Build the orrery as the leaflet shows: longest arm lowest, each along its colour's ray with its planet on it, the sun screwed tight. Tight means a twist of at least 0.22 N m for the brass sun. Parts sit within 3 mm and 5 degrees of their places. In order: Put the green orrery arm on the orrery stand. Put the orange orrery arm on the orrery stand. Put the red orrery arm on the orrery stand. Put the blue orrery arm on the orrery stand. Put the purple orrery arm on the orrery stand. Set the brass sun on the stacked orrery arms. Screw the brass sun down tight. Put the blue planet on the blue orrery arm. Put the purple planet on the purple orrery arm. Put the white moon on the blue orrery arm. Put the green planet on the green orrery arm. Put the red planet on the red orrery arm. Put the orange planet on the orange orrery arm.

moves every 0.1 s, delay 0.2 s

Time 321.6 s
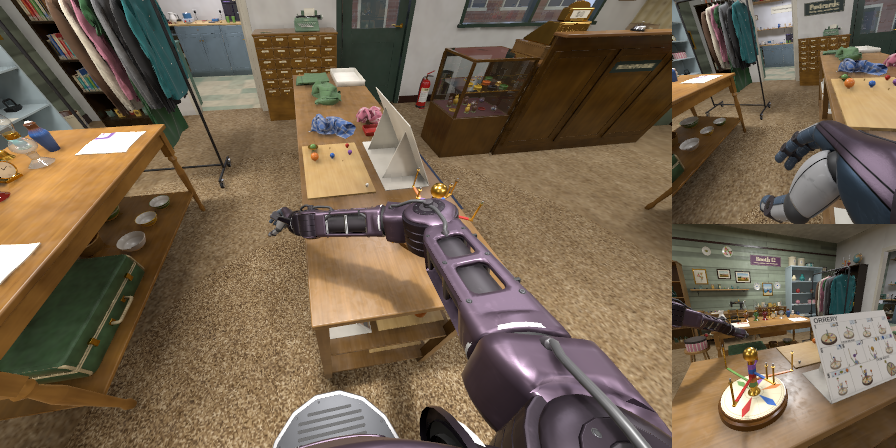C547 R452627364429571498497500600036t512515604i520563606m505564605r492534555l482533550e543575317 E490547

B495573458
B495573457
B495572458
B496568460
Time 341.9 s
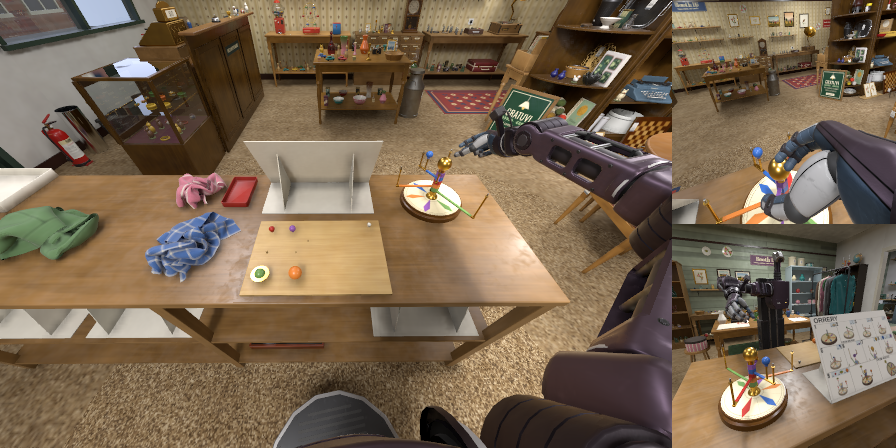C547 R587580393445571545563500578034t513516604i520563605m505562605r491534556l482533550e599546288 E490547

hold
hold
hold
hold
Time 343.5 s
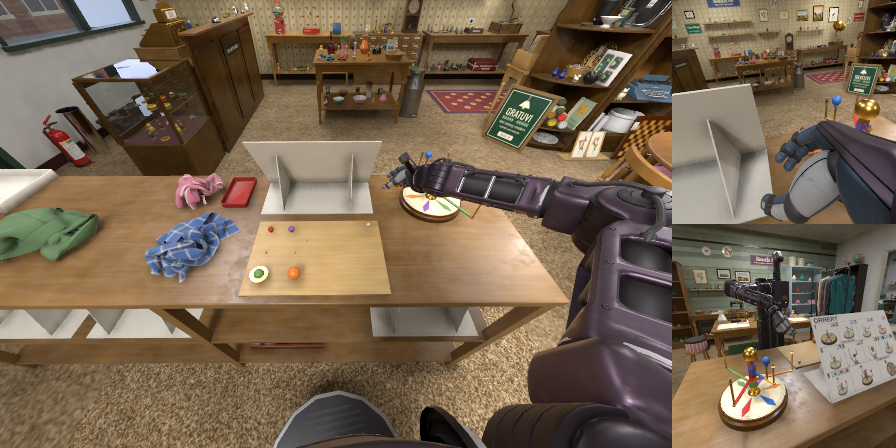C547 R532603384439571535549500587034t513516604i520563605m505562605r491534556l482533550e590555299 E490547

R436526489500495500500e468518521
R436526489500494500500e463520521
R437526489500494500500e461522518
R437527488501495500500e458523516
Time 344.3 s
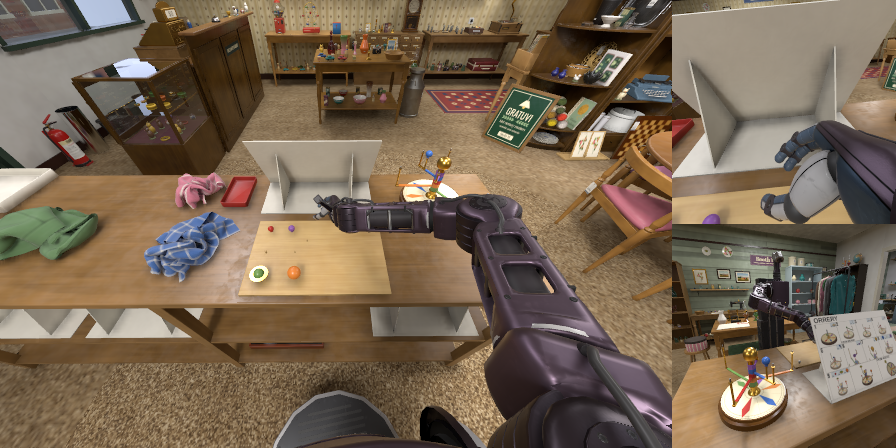C547 R477627375434571524534500594034t513516604i520563605m505562605r491534556l482533550e557572314 E490547

R474520494e476516499
R490518497e488513497
R498511499
R500504499
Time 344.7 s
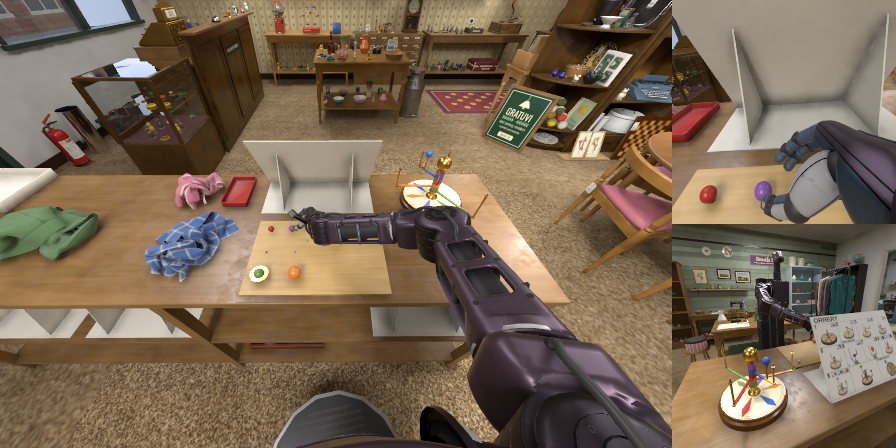C547 R469635373433571522531500595034t513516604i520563605m505562605r491534556l482533550e547579314 E490547

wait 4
R500499499
hold
R500499499
hold
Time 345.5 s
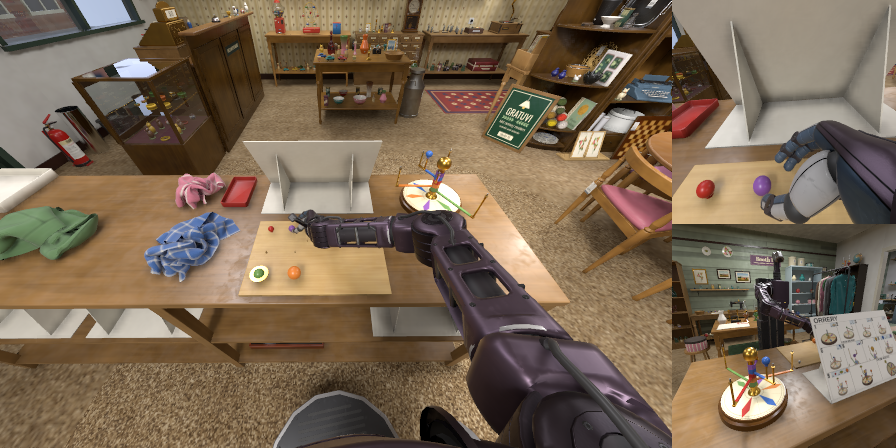C547 R469635373433571522532500595034t513516604i520563605m505562605r491534556l482533550e546580314 E490547

hold
R493503501
R486506503
R485508502
R489509502501500500500
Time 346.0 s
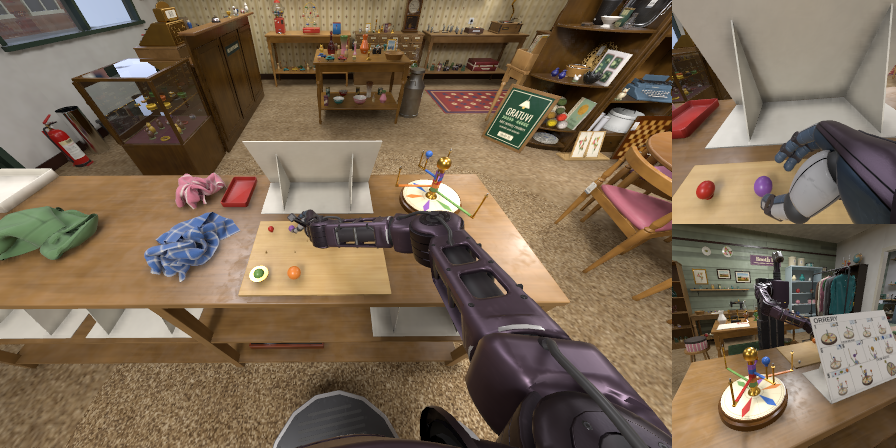C547 R466637374433571522531500595034t513516604i520563605m505562605r491534556l482533550e543581313 E490547

R494509501
R496508500
hold
R498501499
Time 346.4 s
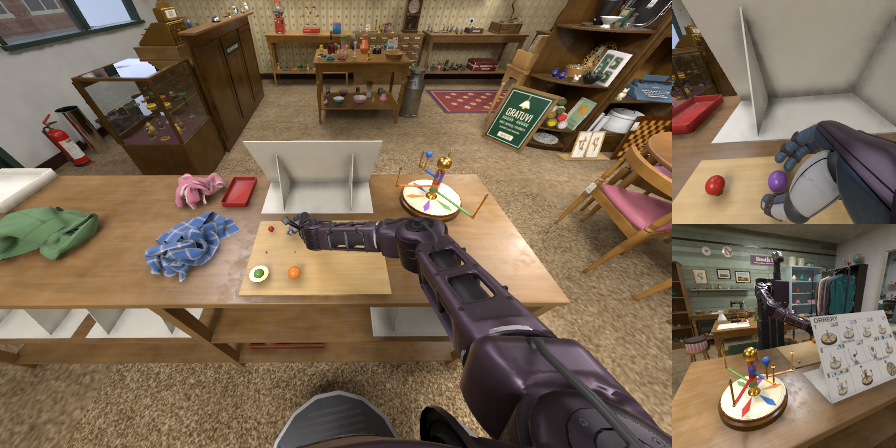C547 R463641375433571522531500595034t513516604i520563605m505562605r491534556l482533550e539584312 E490547

hold
Rt500504500i500494500m500495500
hold
Rt500504500i500494500m500495500
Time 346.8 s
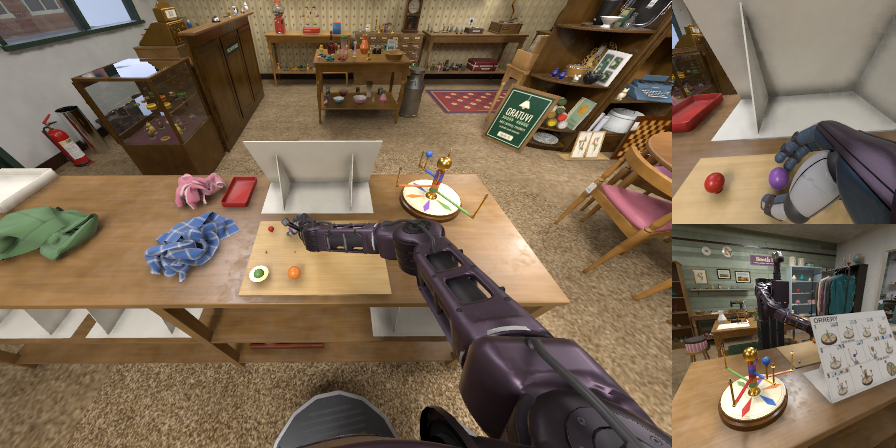C547 R463641375433571523531500595032t513517604i520562606m505561605r491534556l482533550e538584312 E490547

Rt500503500i500494500m500495500
Rt500503500i500494500m500495500
Rt500503500i500494500m500495500
Rt500504500i500494500m500495500
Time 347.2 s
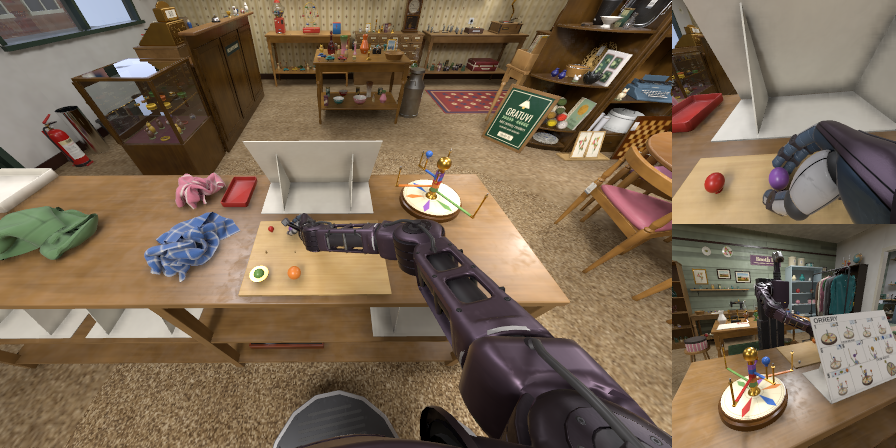C547 R463641375433571523531500595019t513522604i520553606m505554605r491534556l482533550e538584312 E490547

Rt500504500i499499499m501500500
Rt500501500i499497499m500499499
Rt500506498i499495498m500497498r500500499l501500499
Rt501510497i499492498m499493497r500500497l501500498
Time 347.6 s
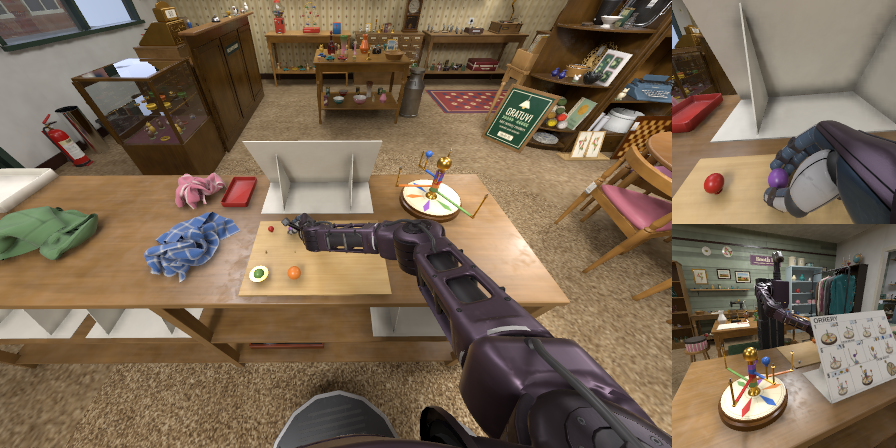C547 R463641375433571523531500595017t513523605i520552606m506553606r491534556l482533550e538584312 E490547

Rt501511497
Rt501511497i498492498l501500498
Rr500500498l500500498
Rr500500498
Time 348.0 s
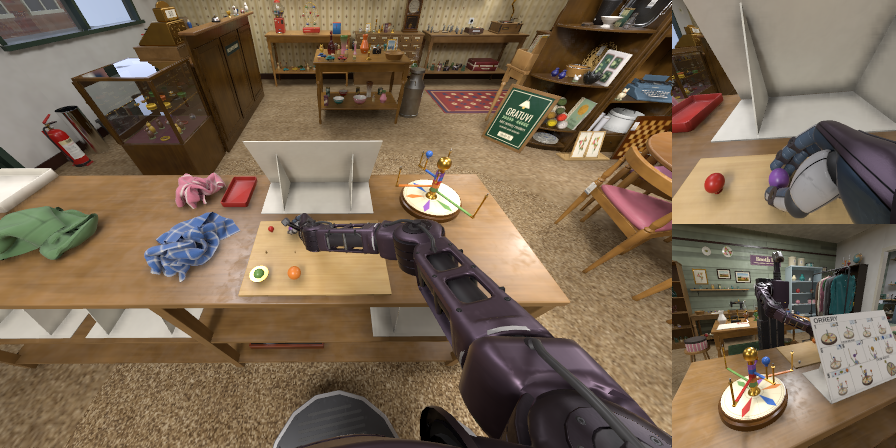C547 R463641375433571523531500595015t513524604i520550606m505552605r491534553l482533548e538584312 E490547

Rr500500498l500500498
hold
R500496498r500500498l500501498
R500491498
R503486499
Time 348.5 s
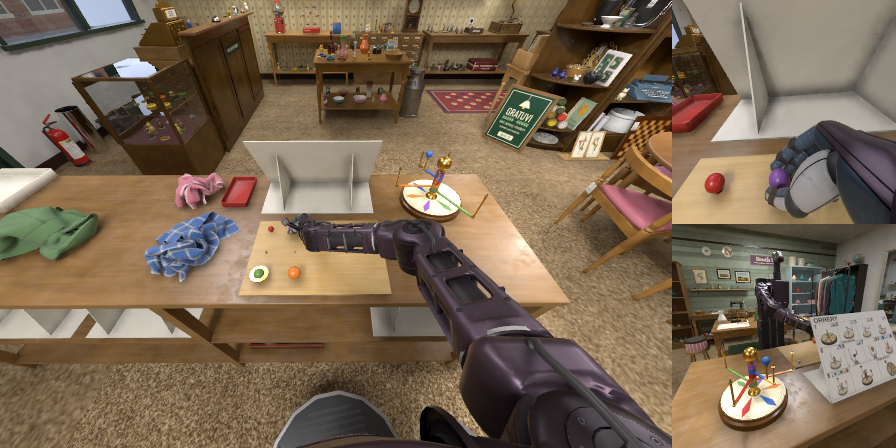C547 R463641375433571522531500595014t512524604i520550606m505552605r492533550l482534545e539584312 E490547

R509485501500502500500r500501498l500501498e509487505
R521484503500505500500
R535483506500509500500
R548483507500512500500
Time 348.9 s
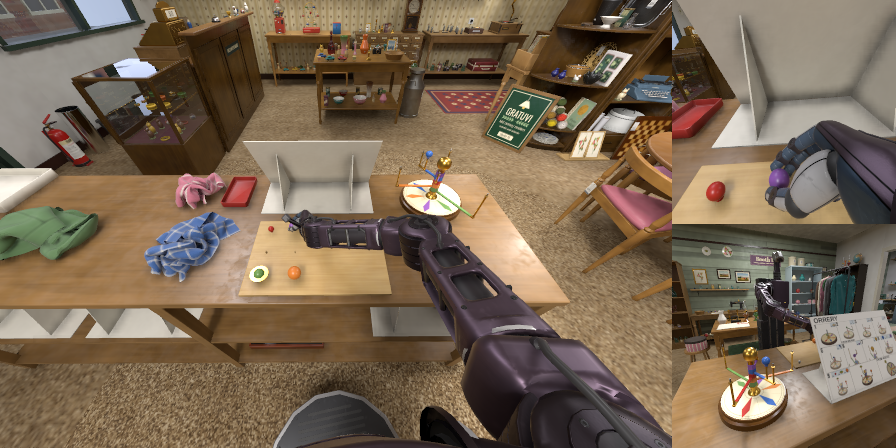C547 R465636375433570524533500594014t512524604i520550606m505552605r492534548l482535543e543580314 E490547

R555481508500513500500e538486498
R557480509500514500500t502511497r500501499e537484496
R557480509500514500500e536485494
R557481509500514500500e534487492
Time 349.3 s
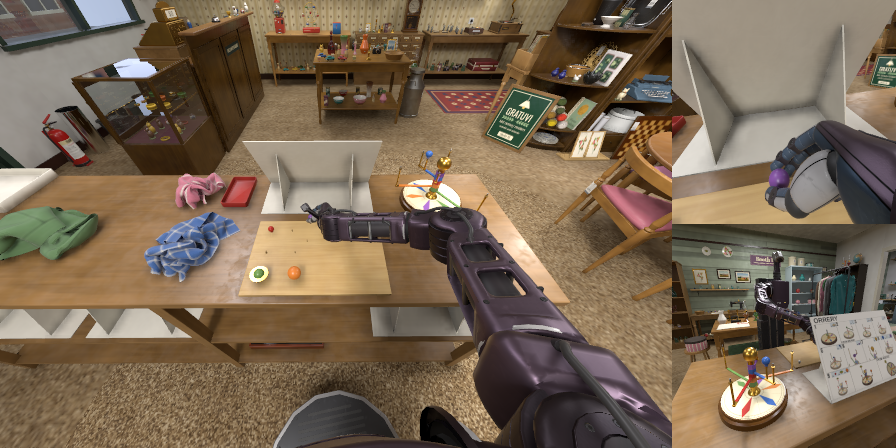C547 R489628380439570536551500586014t512524604i520550606m505552605r492535548l482535543e559575313 E490547

R557481509500514499500e531487491
R557480509500515499500e530487489
R556480509500515500500e527487489
R556480510500514500500e526487488
